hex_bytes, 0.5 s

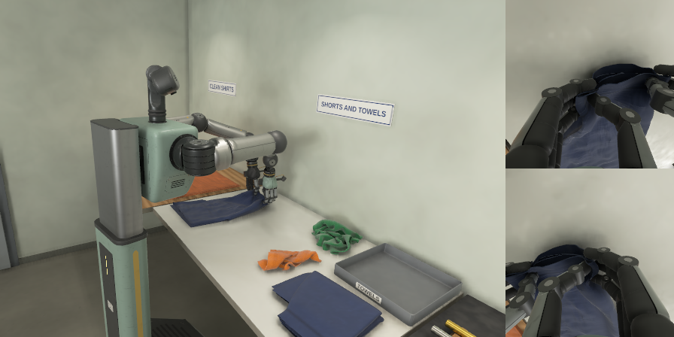R 110 669 1603, 1 99 14, 41 12 -90, 2, tips 0 -6 141, 23 1 142, 0 14 147, -23 5 144. L 44 669 1696, 14 98 -15, 38 -19 -90, 2, tips 0 5 142, 23 0 142, 0 -15 147, -23 -5 144. Base. Camera 722, 1 30 95, 100 -5 0

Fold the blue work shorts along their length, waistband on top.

7437E35C086B925765FFF80080F7FD8007F37F88007F27FB8007F27F774689F5D18179447CFFFF8007EE7FA80080080080080D80180080D804800800800
